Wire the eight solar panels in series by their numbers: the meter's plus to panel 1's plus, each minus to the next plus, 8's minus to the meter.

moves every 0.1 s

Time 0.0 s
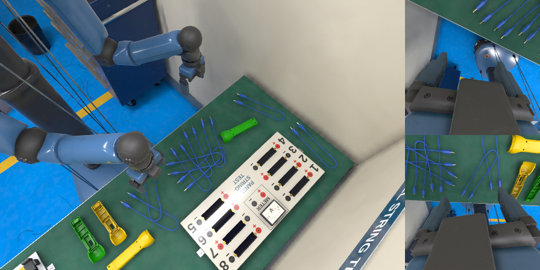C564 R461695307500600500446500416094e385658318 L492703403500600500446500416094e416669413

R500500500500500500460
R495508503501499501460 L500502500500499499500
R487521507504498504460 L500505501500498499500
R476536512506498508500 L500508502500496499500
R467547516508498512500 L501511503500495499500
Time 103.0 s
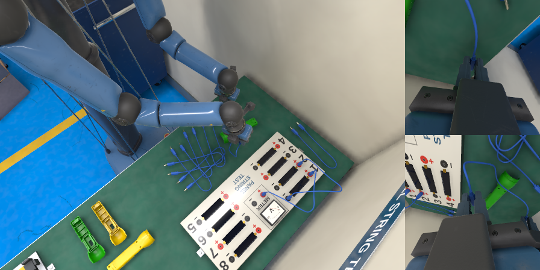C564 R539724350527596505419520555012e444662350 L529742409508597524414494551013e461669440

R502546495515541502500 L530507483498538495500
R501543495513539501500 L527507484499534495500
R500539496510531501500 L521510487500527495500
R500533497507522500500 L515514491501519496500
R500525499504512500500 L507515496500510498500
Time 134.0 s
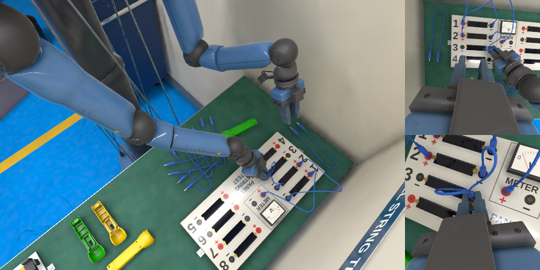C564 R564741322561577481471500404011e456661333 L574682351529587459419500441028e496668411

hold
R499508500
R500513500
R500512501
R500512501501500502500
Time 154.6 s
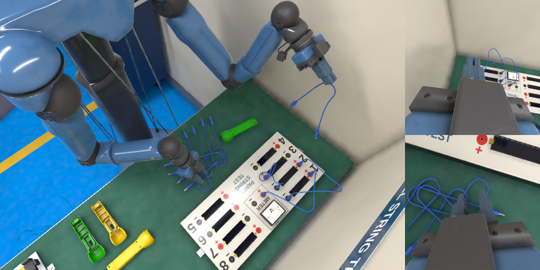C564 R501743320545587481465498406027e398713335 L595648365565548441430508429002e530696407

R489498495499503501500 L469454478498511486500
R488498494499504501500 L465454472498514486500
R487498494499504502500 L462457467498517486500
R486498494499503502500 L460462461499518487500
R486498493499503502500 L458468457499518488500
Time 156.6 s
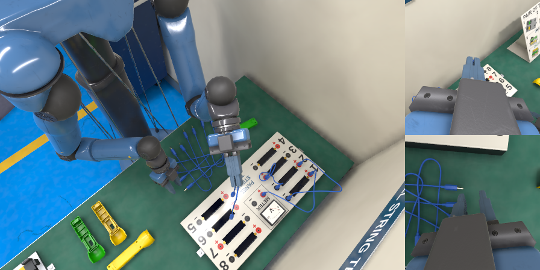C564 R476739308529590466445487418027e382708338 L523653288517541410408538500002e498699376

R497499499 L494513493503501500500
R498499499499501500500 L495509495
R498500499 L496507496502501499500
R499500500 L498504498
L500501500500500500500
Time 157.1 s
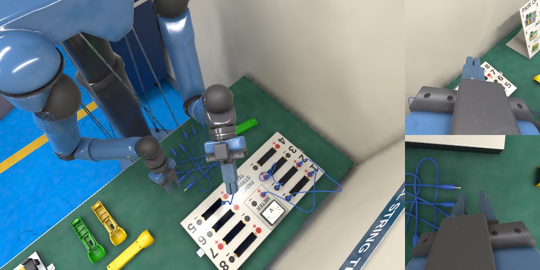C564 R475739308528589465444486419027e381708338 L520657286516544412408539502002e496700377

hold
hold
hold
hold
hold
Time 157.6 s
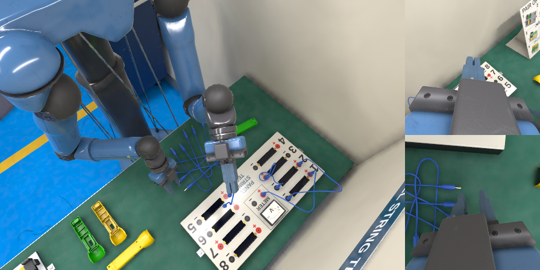C564 R475739308528589465444486419027e382708338 L521657286516543411408539502002e495700377

B499501496
B495503485
B489506469
B483509455
R497498502500500500500 B479511444
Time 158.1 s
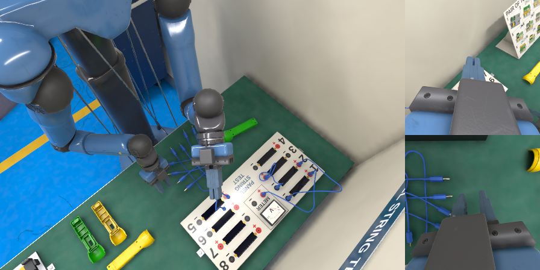C564 R463739309524589462435486425027e375708347 L507658282506544410409539512002e492700376

B477513436
B477514432
R501500500 B477514433
B479512438
L501500500 B482510447
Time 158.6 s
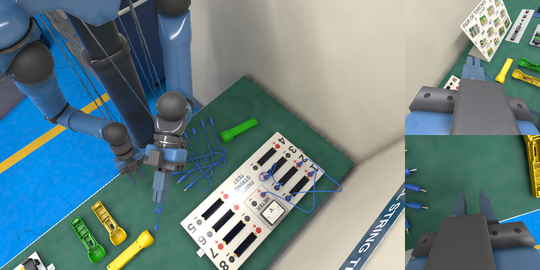C564 R437739317514589458419486443027e361708375 L472657281484543411414539534002e481700374

B486508459
B491505474
B496502488
B496500490
B491500478
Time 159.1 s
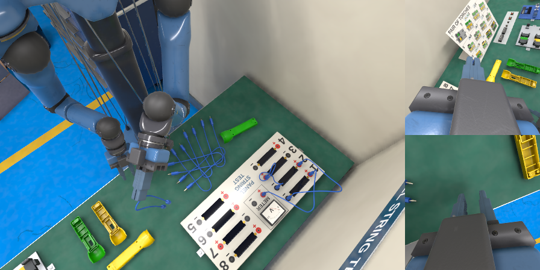C564 R429739321510590457414486450027e358708387 L461658281477543413417538541002e477700374

B484501462
B478503448
B473503439
B471503433
B472503432
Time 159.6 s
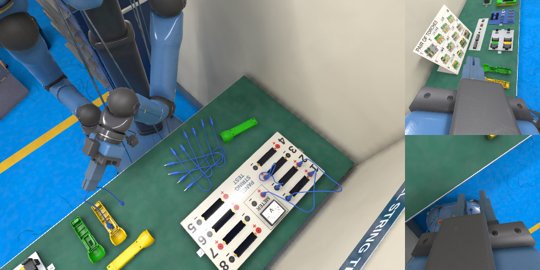C564 R403738335501589455406486470027e349708412 L425657289458543420429539558002e463700375

B474504436
B477503444
B482502454
B488501468
B494501485
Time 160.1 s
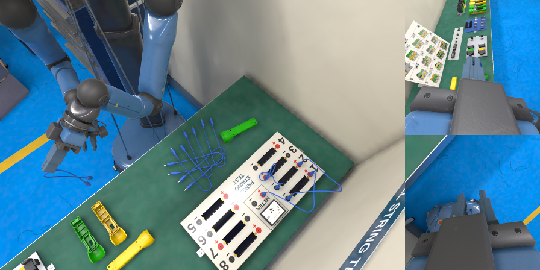C564 R386738349493589456402486487027e346708437 L400657301445543428440539570002e451700379

hold
hold
hold
hold
hold
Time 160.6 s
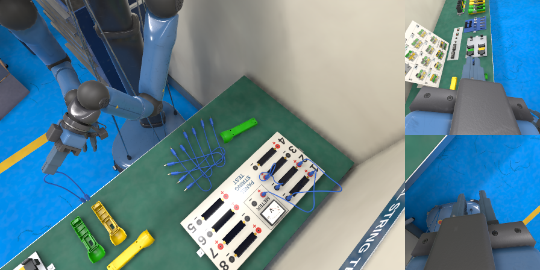C564 R386739348493589456402486487027e346708438 L401657299445543429440539570002e451700379

hold
hold
hold
hold
hold
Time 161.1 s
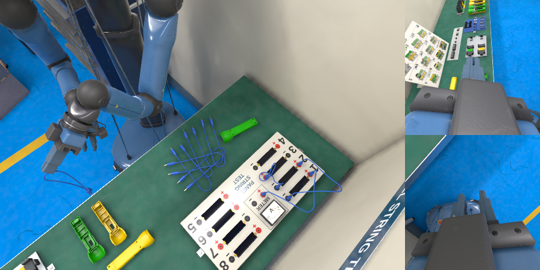C564 R386739349493589456402486487027e346708438 L401657300445543429440539570002e451700379

hold
R501500500 L502500500
R503500500 L505501498499499499500
R505501499500499499500 L510501496499497498500
R506501499500498499500 L514502495499496497500
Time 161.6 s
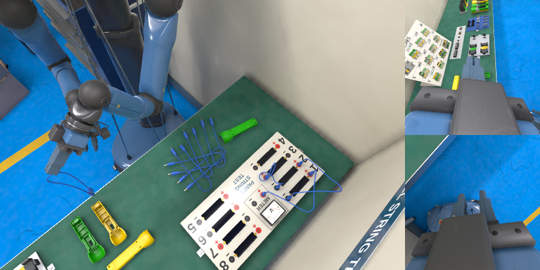C564 R387739348494590456402487486027e346708437 L404658298448544427439541568002e452700379

R509502499500497499500 L519503494499495496500
R512502498499497498500 L524504492498493494500
R515503497499496498500 L532506489498491493500
R518504497500496498500 L539507486498490492500
R522504497499495497500 L546509484498488489500
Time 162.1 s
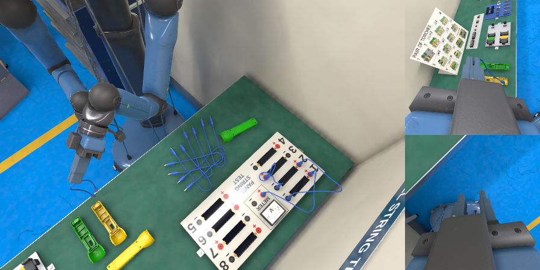C564 R395741347500589455403490480027e346709434 L421661292466547418435551556002e455701380

R525504497499494496500 L552510482498486487500
R527505497499494496500 L556510482499486487500
R527505496499495496500 L557511483500485486500
R525505496499495496500 L554511485501486486500
R523504497499495497500 L549510487502488487500
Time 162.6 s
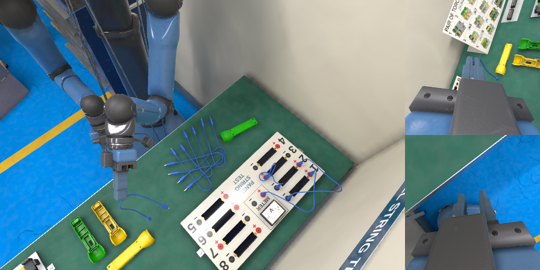C564 R410744345511588453405496470027e348711428 L451667283500551414438568540002e461702379

R520504498500496497500 L543509488502489489500
R517503498500497497500 L536508490502491491500
R514502499 L528507493502493492500
R510501499499498499500 L522506495502495494500
R507501499 L515506497502497496500
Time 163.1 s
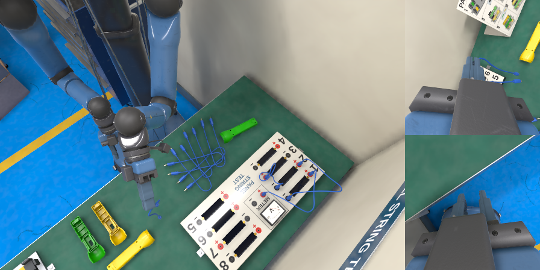C564 R418745344516587453406499465027e350712424 L467672278520553417444575534002e464702378

R505501500500499499500 L509508499501498497500
R503500500 L504515501501498499500
R502500500 L500522502502499501500
R501500500 L496529503502500503500
L492533505502500504500
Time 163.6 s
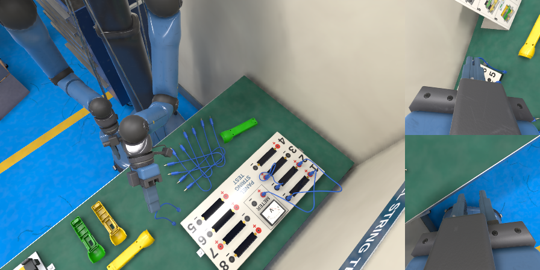C564 R419745344517587454406500465027e351712423 L468681279521555419443574535002e466705383

L487534508503500505500
L482531511504500506500
L475528515505500508500
L470526518506500510500
L467525520507501511500
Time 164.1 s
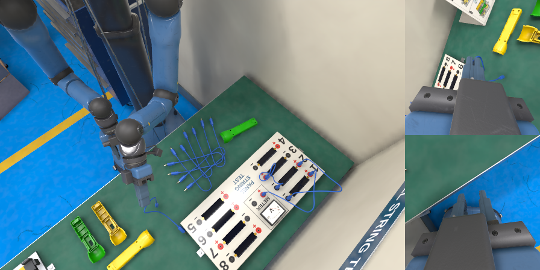C564 R419745344517587454406500465027e351712423 L455700287512565425432561542002e465709392

L466526521507501511500
L467528520507500511500
L468532520507500511500
L470535519507500512500
L471538518508500512500
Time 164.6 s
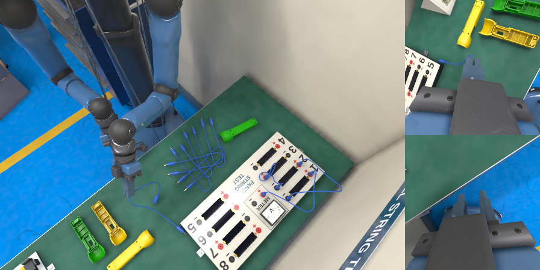C564 R419745344517587454406500465027e351712423 L438717298497575434422539548002e464711401

L473539517508501512500
L475539516507501512500
L478537514507500512500
L482536511506500511500
L486535509506500510500
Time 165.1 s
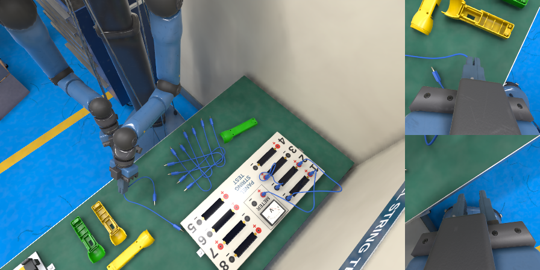C564 R419745344517587453406500465027e351712423 L425739305480581445416514552002e466713408

L489533507506500510500
L492528506505500508500
L494522505504500506500
L495513503502500504500
L497506501501500502500
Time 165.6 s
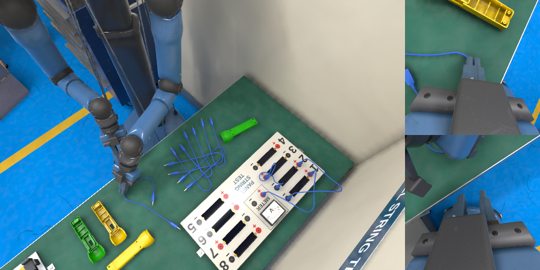C564 R419745344517587454406500465027e351712423 L422751308470582451415500553002e468713411

L499502501
hold
hold
hold
hold
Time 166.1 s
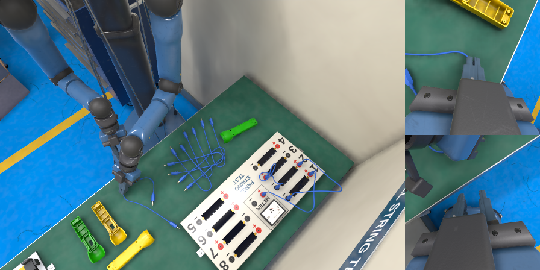C564 R419745344517587453406500465027e351712423 L421751308470582451415500553002e468713411

L500500500500500500525
hold
hold
hold
hold
hold
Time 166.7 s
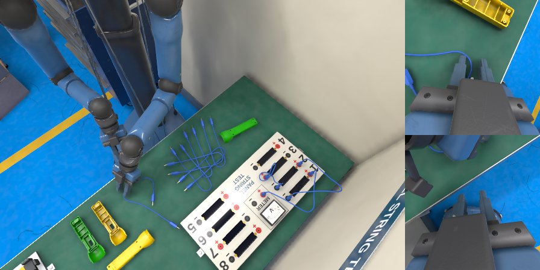C564 R419745344517587453406500465027e351712423 L421751308470582451415500553027e468713411

L500494500
L500484500
L504474499
L511467498
L521464498
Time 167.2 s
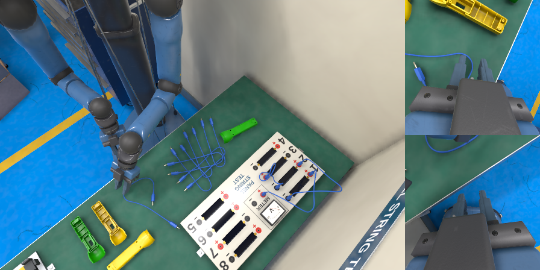C564 R419745344517587453406500465027e351712423 L424741308470582451415500553027e467713409

L532466497
L540468497
L545469497
L542472497
L534477497
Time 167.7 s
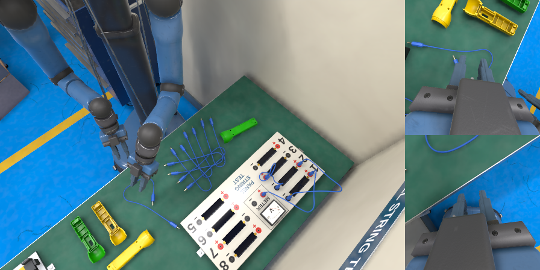C564 R419745344517587453406500465027e351712423 L445723306470582451415500553027e470712405

L524484498
L514491499
L506496500500501500500
hold
hold
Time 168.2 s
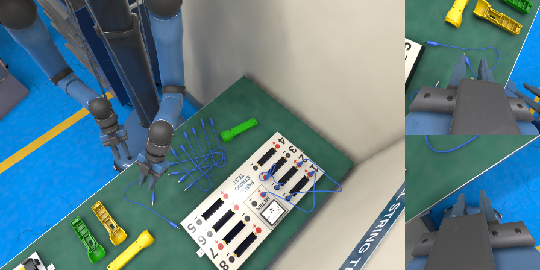C564 R419745344517587453406500465027e351712423 L452718306469582452416500554027e472712402

hold
R508498491500507491507 L506503497496505493507
R517496480501515482500 L512506495492512486500
R525495470505523474500 L518509493490518480500
R532494462509529468500 L523511491488522474500
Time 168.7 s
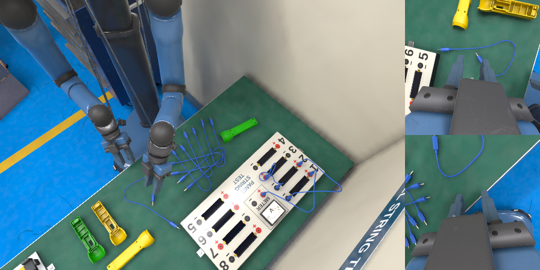C564 R427744334530582451405530491034e355713421 L458721303478582447431526568034e472712404

R534495458514532467500 L526512490488525471500
R534496456518531468500 L526511491489526469500
R535496455522530469500 L525511491491526468500
R535496455526530470500 L525511491493526467500
R536495456527529471500 L526511492494526465500
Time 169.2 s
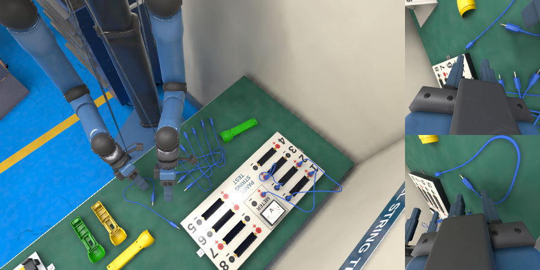C564 R446742309550576459451564559034e372714401 L472728298498578438498562579034e473713407

R536495457527529471500 L526511492496527464500
R536497458527530471500 L526511492498528462500
R535500460527530472500 L527511492500528461500
R535503461527530473500 L527510493502528460500
R534506463526530474500 L526509493504527460500
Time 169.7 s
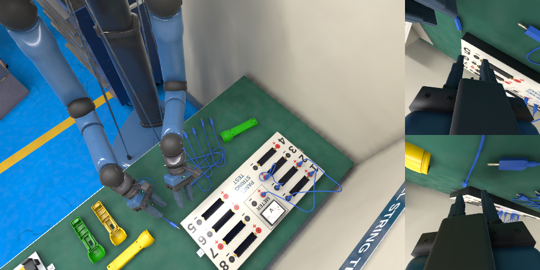C564 R466742286566564462525530592034e384706379 L487734293519571433575534557034e473713410

R528507470522525479500 L522509494505523466500
R521506478517519484500 L517507495504518474500
R513504487510512490500 L510503498503511483500
R506502495505506495500 L504501500502505491500
R502500499502503498500 L501500500
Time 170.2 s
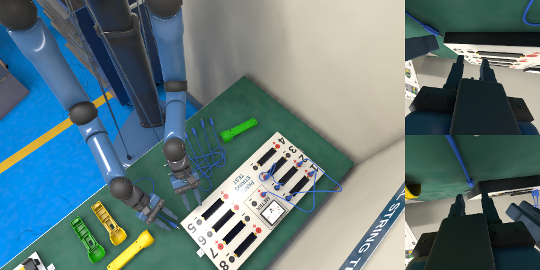C564 R474744277569558458552500585034e391700369 L494737291528567431593499537034e473713410

hold
L500500500500500500500
L500500500
R500502501500500501493
R500509501
R500516500500499501500
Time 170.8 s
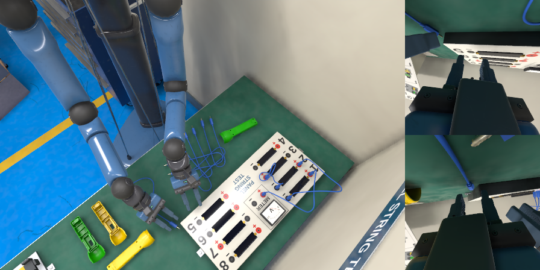C564 R474747277569559458552500585034e391700369 L494737291528567431593499537034e473713410

R500515500
R500509500
R500504500
hold
R500500500500500500473
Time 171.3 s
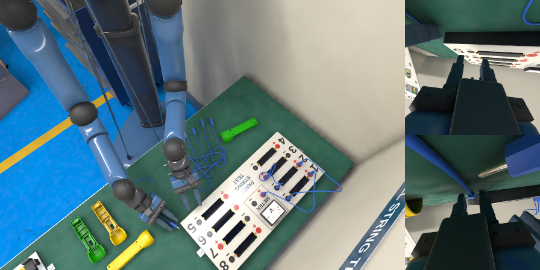C564 R474751277569559458552500586021e392699368 L494736291528567431593499537034e473713410

hold
R500500500
hold
hold
hold
R500493500
